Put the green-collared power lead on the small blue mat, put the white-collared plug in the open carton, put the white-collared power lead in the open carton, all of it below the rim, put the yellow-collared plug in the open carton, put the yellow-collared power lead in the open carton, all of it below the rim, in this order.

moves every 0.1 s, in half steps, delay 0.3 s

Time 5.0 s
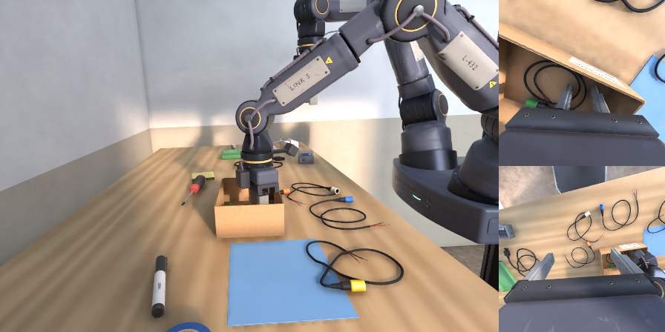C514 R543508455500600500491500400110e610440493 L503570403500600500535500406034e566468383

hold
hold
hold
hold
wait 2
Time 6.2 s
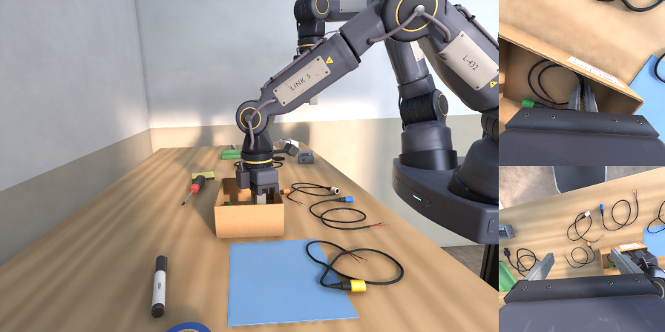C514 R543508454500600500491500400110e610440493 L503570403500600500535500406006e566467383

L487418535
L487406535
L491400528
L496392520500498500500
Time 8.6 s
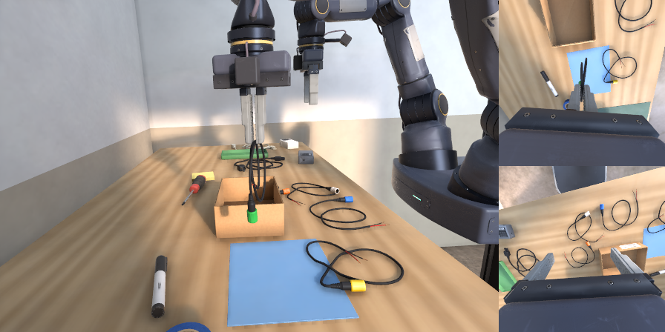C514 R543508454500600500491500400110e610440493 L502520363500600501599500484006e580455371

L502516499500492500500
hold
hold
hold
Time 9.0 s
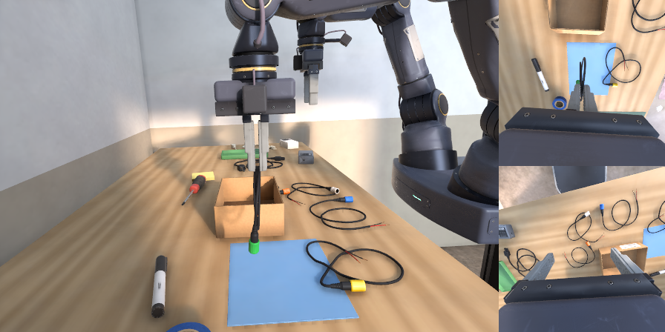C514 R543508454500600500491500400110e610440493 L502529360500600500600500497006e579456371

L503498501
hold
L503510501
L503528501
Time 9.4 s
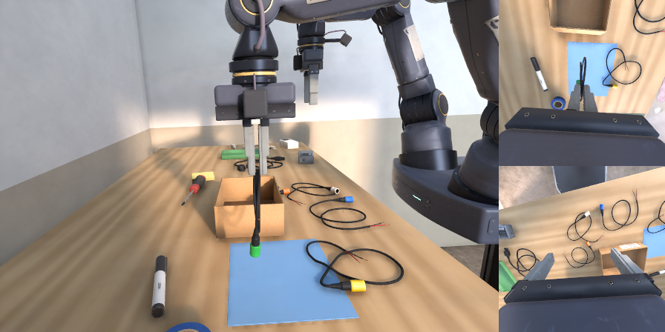C514 R543508454500600500491500400110e610440493 L502529360500600500600500498006e579456371

L505548502
L508560503
L519564502
L533562500
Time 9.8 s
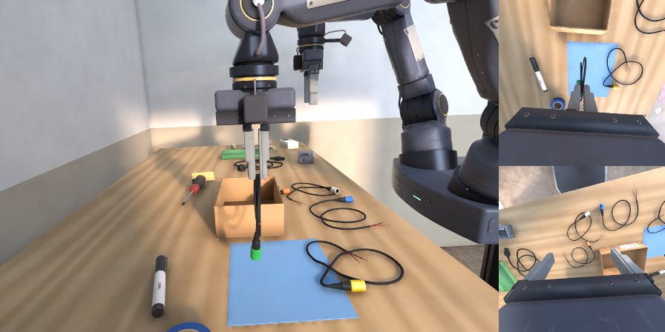C514 R543508454500600500491500400110e610440493 L502532360500600500600500498006e578457371

L544558500
L549554501
L549556501
L542558500
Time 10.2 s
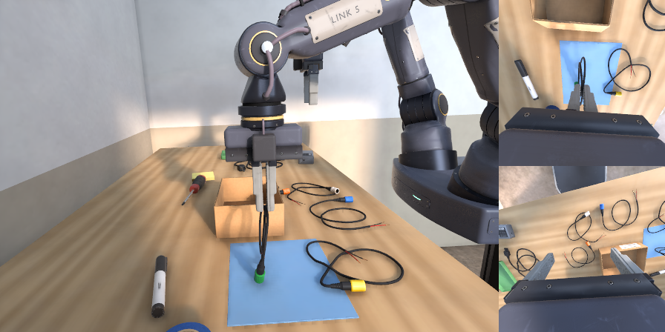C514 R543508454500600500491500400110e610440493 L507547360500600500600500498006e579457369

L533558500
R501500502 L525554502
L521544502
L516532501
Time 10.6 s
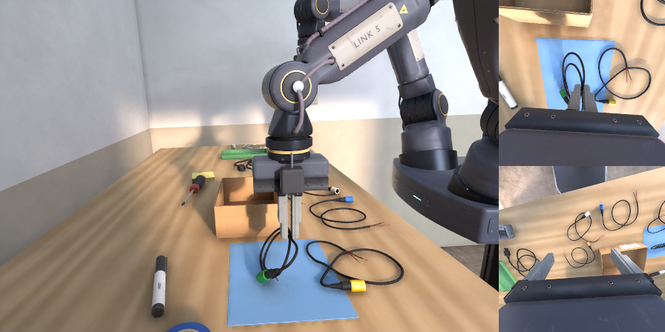C514 R543508454500600500491500400110e610440493 L516560360500600500600500498006e580457368

L511518499500500500514
L505508502
hold
hold
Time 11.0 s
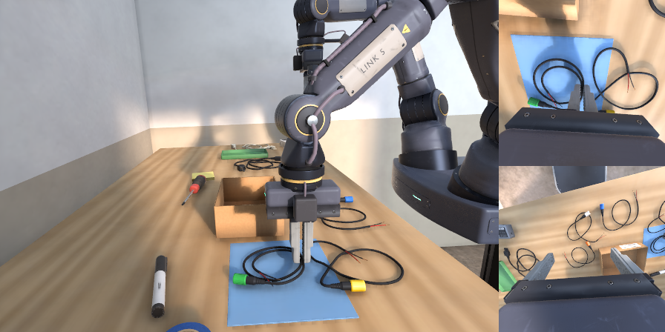C514 R542508454500600500491500400110e610440493 L519569360500600500600500498006e578458368

hold
hold
hold
hold
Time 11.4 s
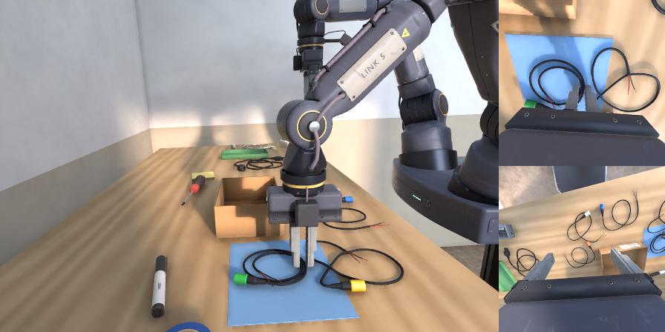C514 R542508454500600500491500400110e610440493 L520569360500600500600500498019e578458368

hold
hold
hold
R507520506500506500493 L502474499
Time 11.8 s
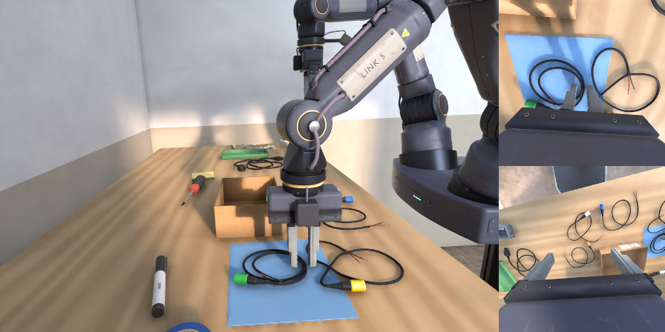C514 R542508454500600500491500400110e610440493 L520569360500600500600500498020e578458368

R512544508500514500480 L504450500500500500511
R516566510500524500500 L520434495501498502500
R517578512498530501465 L538438491500494500520
R517586514498534501500 L550464488500494500500
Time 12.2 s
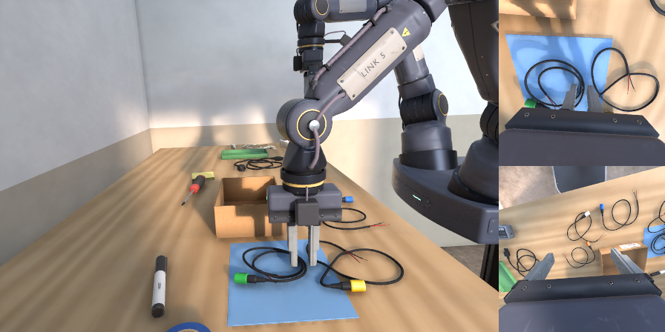C514 R543511455500600500488500401110e610440493 L520566360500600500600500498020e580456368

R517586514501536502473 L550494488500494500500
R517586514501536502500 L535504490
R517584514500536500486
R517586514500534500500
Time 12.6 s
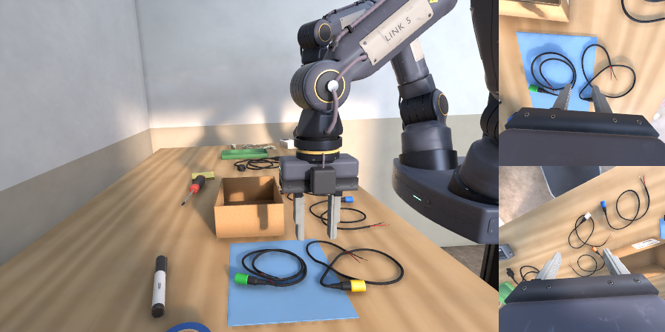C514 R546529457500600500465500406068e609440493 L528556358500600500600500501040e590449367

R517584514500532500493 L501500502
R516572510498528501500
R513558509498522501500
R510532507
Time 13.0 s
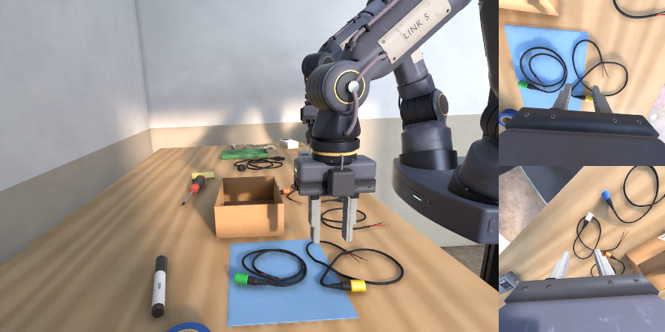C514 R549547460500600500443501418041e605442489 L530557357500600500600500502040e591449366

hold
R503500501
hold
R501504502
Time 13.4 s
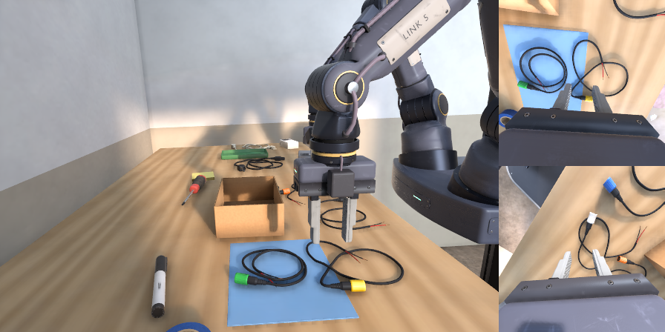C514 R552557461500600500433500426040e602444487 L530557357500600500600500502040e591449366

R500524500
R500546500
R500550500
R501544502
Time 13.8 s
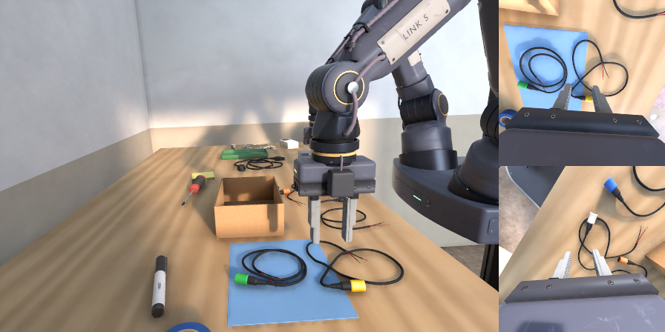C514 R551558461500600500433500426040e601445486 L530557357500600500600500502040e591449366

R503530501
R503522501
R503512501
R503506501
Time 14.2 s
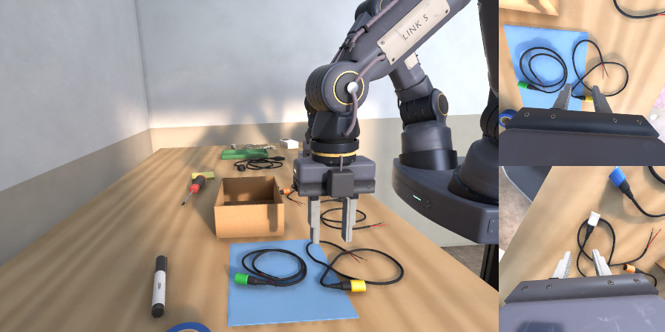C514 R551568461500600500433500426040e595449483 L530557357500600500600500502040e591449366

R501502502
R501502502500502500460
hold
hold
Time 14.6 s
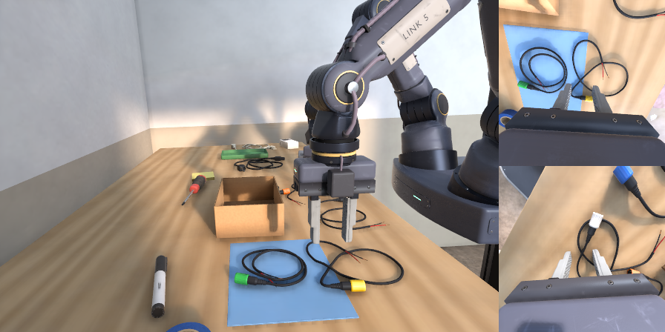C514 R551571461500600500433500426040e594449482 L530557357500600500600500502040e591449366

hold
hold
R503502501
hold
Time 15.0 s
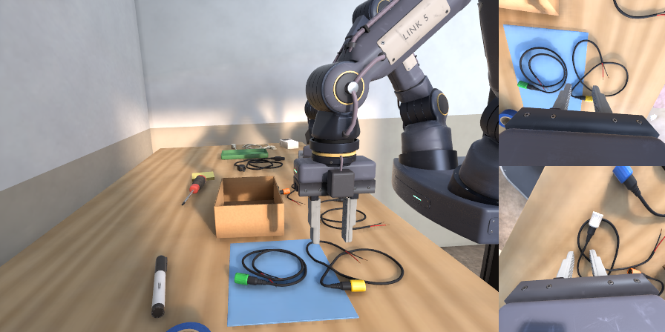C514 R551571461500600500432500426016e594450482 L530557357500600500600500502040e591449366

hold
hold
hold
hold
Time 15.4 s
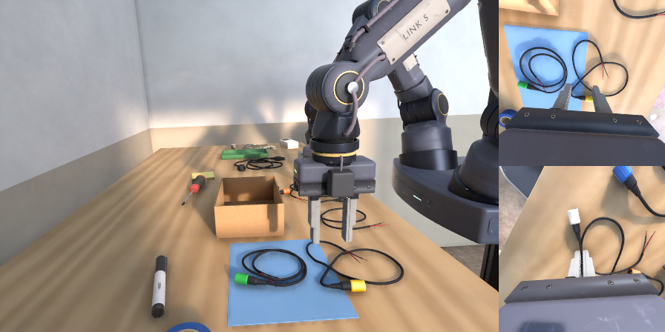C514 R551571461500600500432500426003e594450482 L530557357500600500600500502040e591449366

hold
R499482498
R498460496
R497438493
R495424494
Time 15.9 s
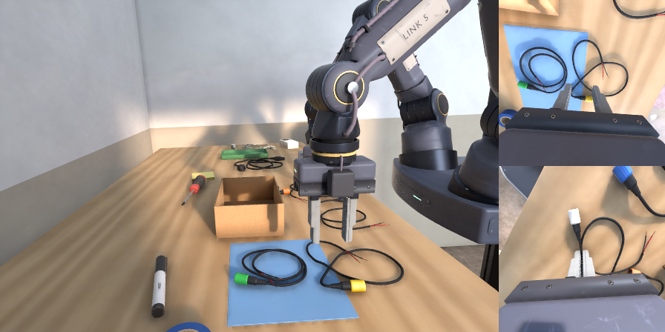C514 R551571461500600500432500426003e594449482 L530557357500600500600500502040e591449366

R492408493
R491396491
R490390489500508500500
R490388487500518500500
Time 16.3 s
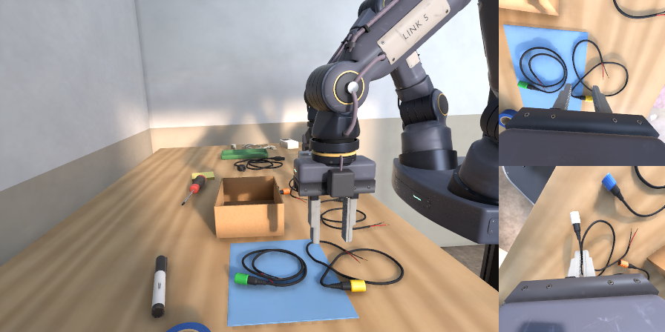C514 R550557460500600500432500426003e602444486 L530557357500600500600500502040e591449366

R483392483500524500500
R476392478500526500500
R465402468502528499500
R451412456502530499500
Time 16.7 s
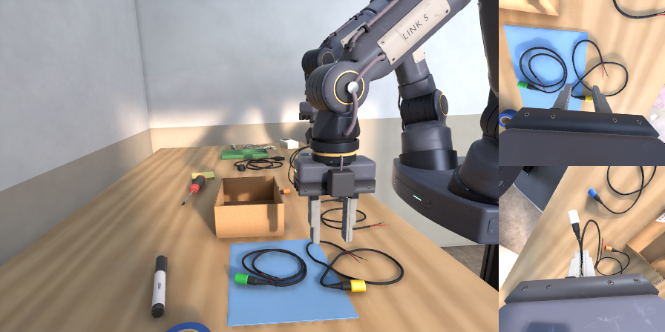C514 R547534457500600499426499432003e611440489 L530557357500600500600500502040e591449366

R440430446500530500500
R430446440500530500500
R421462433500532500500
R416478429498532501500
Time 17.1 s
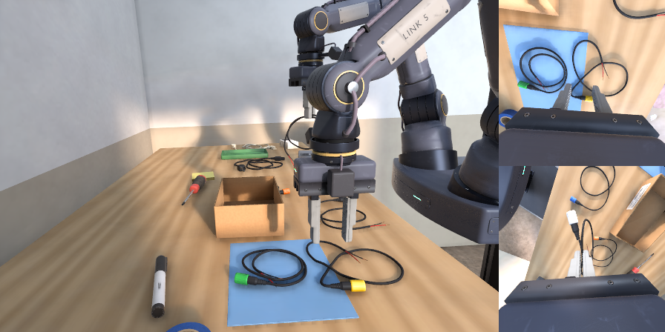C514 R539514449500600500414500449003e607442481 L530557357500600500600500502040e591449366

R420492431498528505500
R423498434495526509500
R431502442490524516500
R437502450485520525500
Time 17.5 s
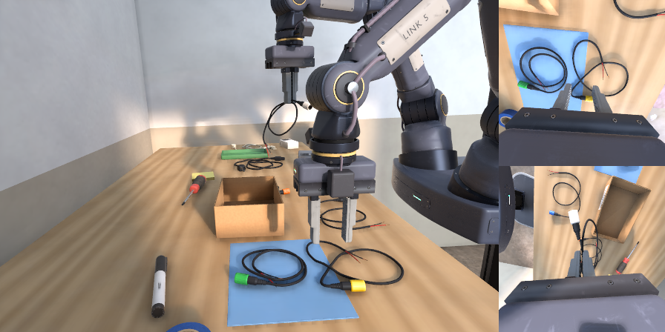C514 R522506435500600500405500470003e591456466 L530557357500600500600500502040e591449366

R441500453481516531500
R438500452479516532500
R441500453479516530500
R441500454479514530500
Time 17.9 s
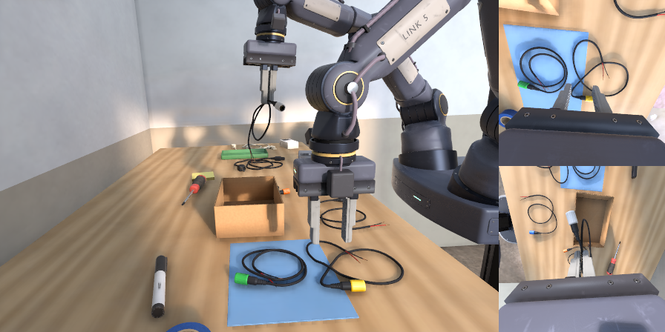C514 R508506422487599493402486486003e585465460 L530557357500600500600500502040e591449366

R453498465482510524500
R463498473486508517500
R480498485492504510500
R493500494
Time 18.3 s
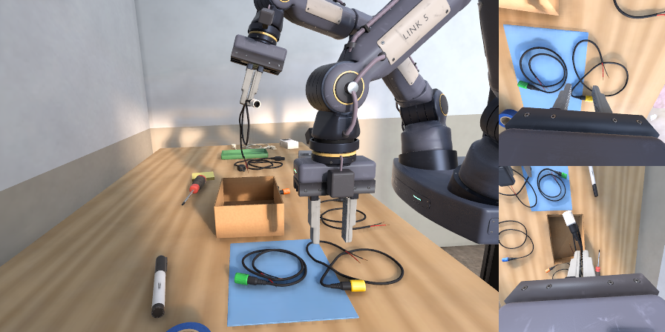C514 R496506412466592481406465500003e584466459 L530557357500600500600500502040e591449366

R500498500499500503500
R503500503
hold
hold
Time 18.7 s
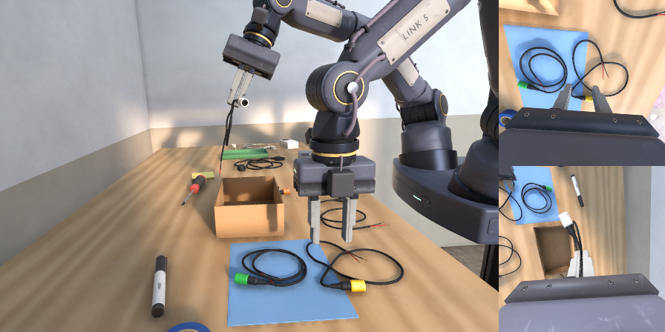C514 R492505409460589478409460504003e584467458 L530557357500600500600500502040e591449366

hold
hold
hold
R504498505
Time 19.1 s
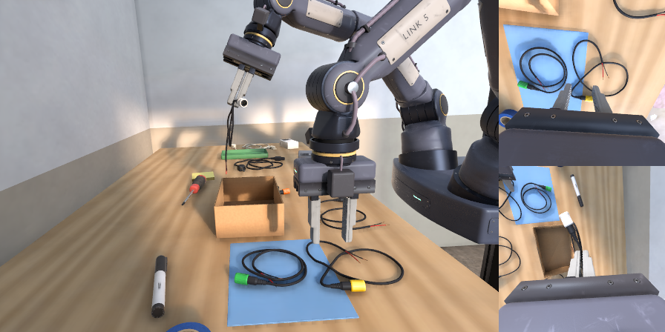C514 R492505409459589478409459504003e584467458 L530557357500600500600500502040e591449366

hold
hold
hold
hold
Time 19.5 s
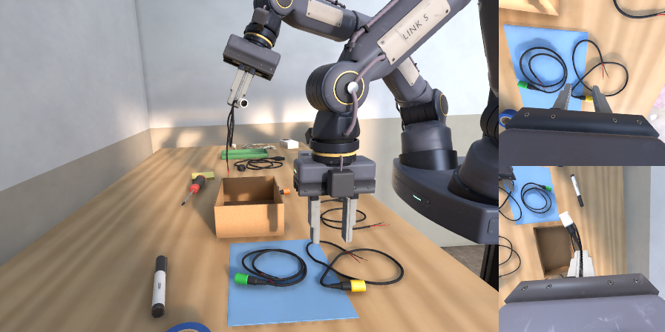C514 R492506409459589478409459504003e585466458 L530557357500600500600500502040e591449366

hold
R505520506502500495500
R506542513507500490500
R504562514508500488500
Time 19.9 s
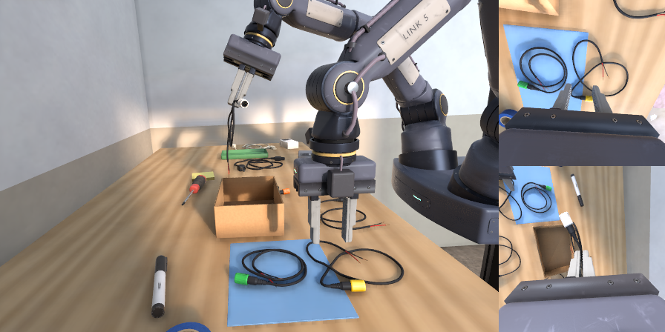C514 R492505409459589478409459504003e585466458 L530557357500600500600500502040e591449366

R506570513507500486500
R506576508507500486500
R507576506508500488500
R506578504506500489500
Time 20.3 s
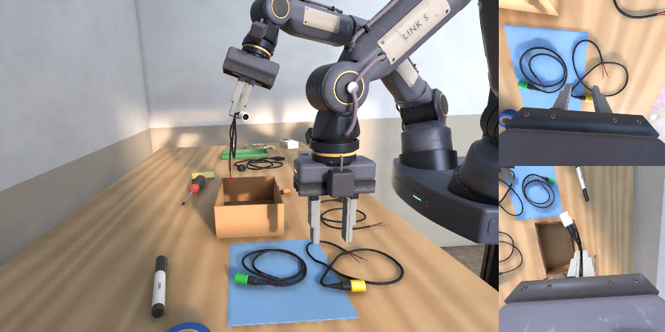C514 R492513411465592481407464502003e583469458 L530557357500600500600500502040e591449366

R506576504506500489500
R511576506506500489500
R519578507507500486500
R531574510509500482500
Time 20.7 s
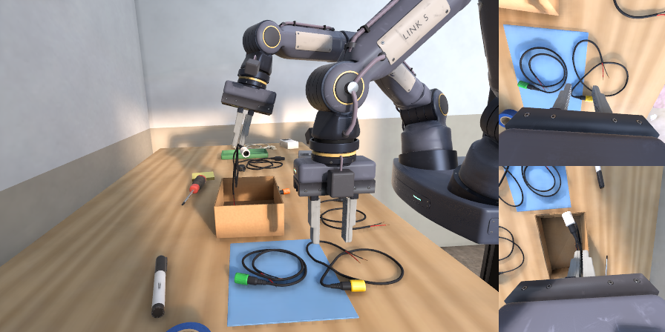C514 R493530412474596486403474501003e579476456 L530557357500600500600500502040e591449366

R539570513512500479500
R541568512512500479500
R534568511509500482500
R526562508507500486500
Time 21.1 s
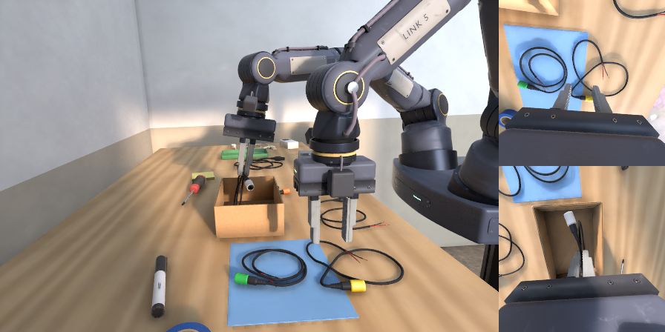C514 R498549413486599493401486499003e575485453 L530557357500600500600500502040e591449366

R519554507504500489500
R513542505
R511530504500500500517
R508514503500500500500
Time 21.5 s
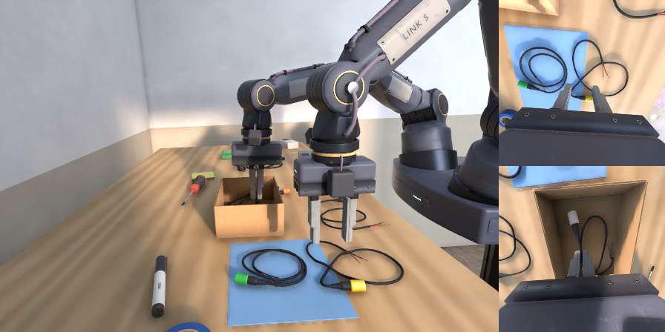C514 R504563415499600499400499499003e573492451 L530557357500600500600500502040e591449366

hold
hold
hold
hold
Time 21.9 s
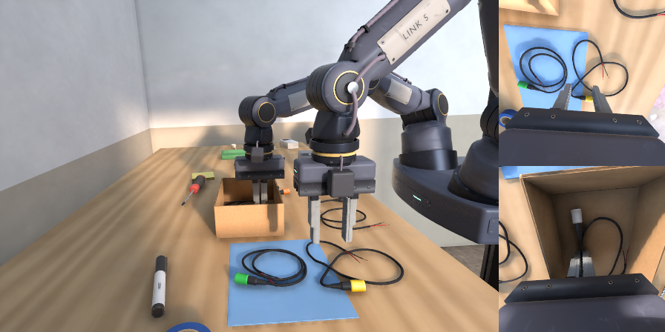C514 R505568415500600500400500499009e573492451 L530557357500600500600500502040e591449366

hold
hold
hold
hold
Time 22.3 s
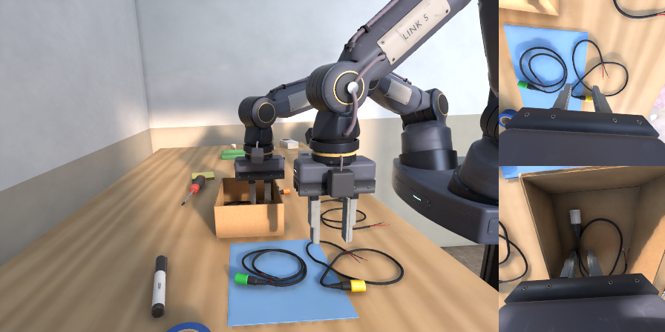C514 R505568415500600500400500499020e573492451 L530557357500600500600500502040e591449366

hold
R501474502 L504520498
R501448502 L504544498
R502422504 L504550498
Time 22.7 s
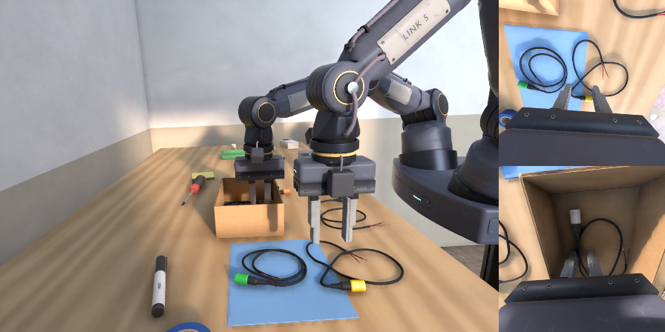C514 R505568415500600500400500499020e573492451 L530557357500600500600500502040e591449366

R506412513501500502500 L503540501
R508414540 L503528501e483516492
R511430572500500500500 L503520501
R511450596 L501512502
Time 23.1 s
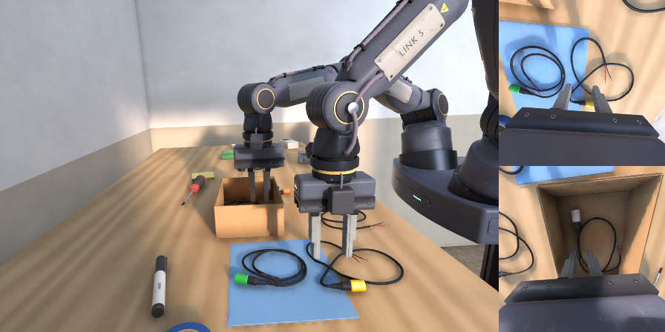C514 R505557416500600500400500499020e575486453 L530566356500600500600500502040e586453366

R512464607 L501506502498500501460
R513474609
R514478606 L503498501
R514478606
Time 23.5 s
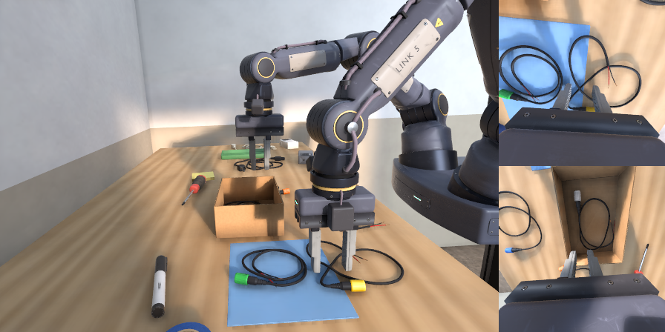C514 R506543432499600500400499499020e579470463 L530570356500600500600500502040e584454365

R512478598
R510480588
R509486566
R506492537
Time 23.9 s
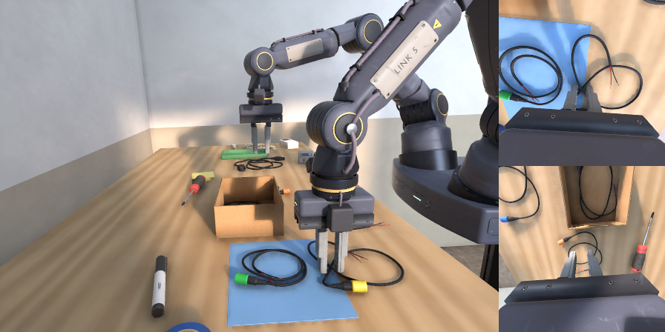C514 R509539454499600500400499499020e583460475 L530570356500600500600500502004e584454365

hold
hold
hold
hold
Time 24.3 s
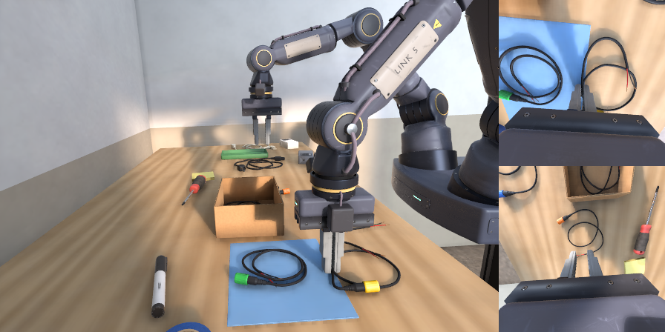C514 R510536465499600500400499499020e585457480 L530570356500600500600500502004e584454365

hold
hold
R500498500
hold
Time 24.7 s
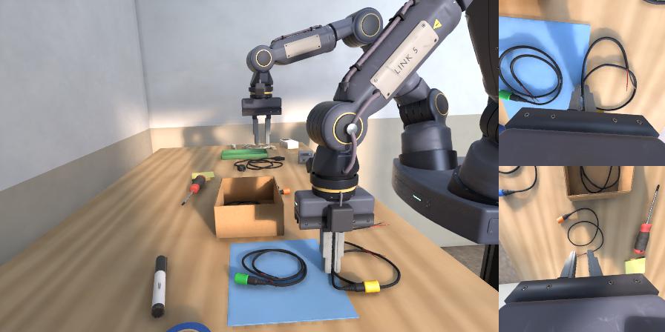C514 R510536465499600500400499499020e585457480 L530570356500600500600500502004e584454365

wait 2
L507482501
L514462502
L521444502
L523434502
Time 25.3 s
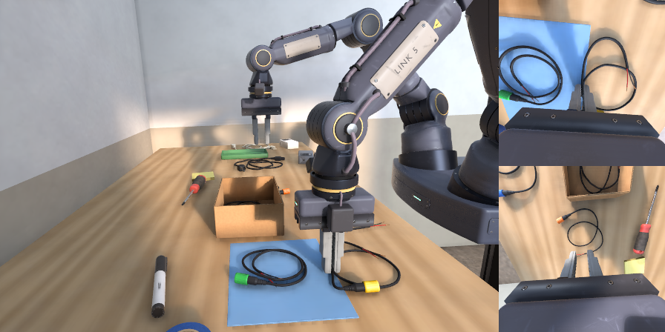C514 R509536465499600500400499499020e585458480 L530570356500600500600500502004e585454365

L526420503
L530408504
L529402506
L524400513
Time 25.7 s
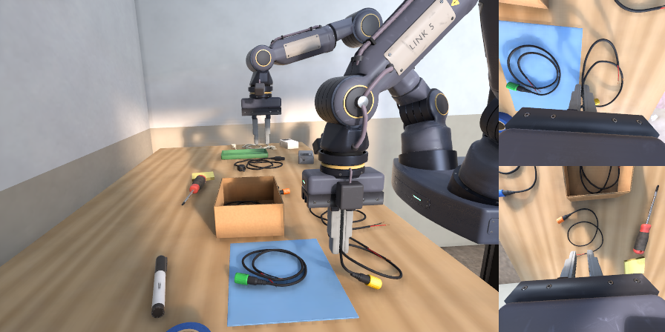C514 R509536465499600500400499499020e585458480 L534558356500600500600500502004e596447366

L508402527
L493408543
L472420559
L458436570
